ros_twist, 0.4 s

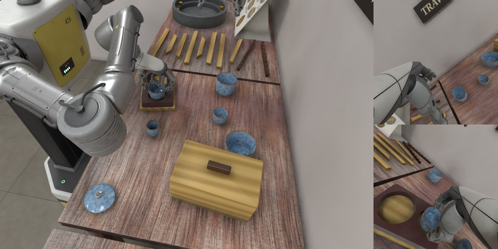R 455 -20 73, 3 1 -100, 98 21 3, 58, tips 12 12 134, 26 86 135, 7 86 136, -11 47 60. L 627 130 306, 0 0 -100, -100 0 0, 104, tips 9 10 133, 25 -112 135, 6 -113 135, -11 -113 131. Camera 682 -624 608, -12 64 -76, 98 22 3

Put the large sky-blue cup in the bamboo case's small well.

right_twist: {linear: {x: 0.001, y: 0.001, z: -0.038}, angular: {x: 0.00, y: 0.00, z: 0.00}}
right_gripper: {position: 0.043}
right_thumb: {thumb_x: 0.000, thumb_y: -0.010, thumb_z: 0.000}
right_index: {index_x: 0.001, index_y: 0.005, index_z: 0.000}
right_middle: {middle_x: 0.000, middle_y: 0.006, middle_z: 0.002}
right_ring: {ring_x: 0.000, ring_y: 0.000, ring_z: 0.000}
left_twist: {linear: {x: 0.000, y: 0.000, z: 0.000}, angular: {x: 0.00, y: 0.00, z: 0.00}}
left_gripper: {position: 0.104}
left_thumb: {thumb_x: 0.000, thumb_y: 0.000, thumb_z: 0.000}
left_index: {index_x: 0.000, index_y: 0.000, index_z: 0.000}
left_middle: {middle_x: 0.000, middle_y: 0.000, middle_z: 0.000}
left_ring: {ring_x: 0.000, ring_y: 0.000, ring_z: 0.000}
